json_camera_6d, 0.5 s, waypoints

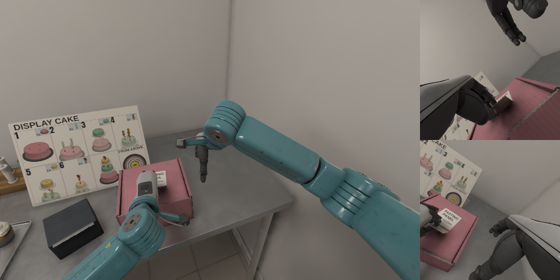R -26 73 565, -13 84 53, -15 -54 83, 92, tips 15 -6 124, 21 100 125, 4 100 125. L -175 146 588, -17 34 93, 24 93 -29, 1, tips 15 -38 123, 22 -53 125, 4 -55 125. Base. Head -9 35. Camera 1443, 0 -82 -57
{"right": {"position": [-0.026, 0.073, 0.565], "rotation": [-0.980, -0.033, -0.198, -0.149, -0.544, 0.826], "gripper": 0.092, "thumb": [0.015, -0.006, 0.124], "index": [0.021, 0.100, 0.125], "middle": [0.004, 0.100, 0.125]}, "left": {"position": [-0.175, 0.146, 0.588], "rotation": [0.955, -0.173, 0.243, 0.242, 0.926, -0.291], "gripper": 0.001, "thumb": [0.015, -0.038, 0.123], "index": [0.022, -0.053, 0.125], "middle": [0.004, -0.055, 0.125]}, "base": [0.000, 0.000, 0.000], "head": [-0.155, 0.608]}

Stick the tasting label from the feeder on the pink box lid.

{"right": {"position": [-0.026, 0.073, 0.565], "rotation": [-0.980, -0.033, -0.198, -0.149, -0.544, 0.826], "gripper": 0.092, "thumb": [0.015, -0.007, 0.125], "index": [0.021, 0.100, 0.126], "middle": [0.004, 0.101, 0.125]}, "left": {"position": [-0.177, 0.144, 0.595], "rotation": [0.955, -0.171, 0.243, 0.287, 0.742, -0.606], "gripper": 0.028, "thumb": [0.015, -0.021, 0.125], "index": [0.022, -0.064, 0.126], "middle": [0.004, -0.065, 0.126]}, "base": [0.000, 0.000, 0.000], "head": [-0.154, 0.608]}
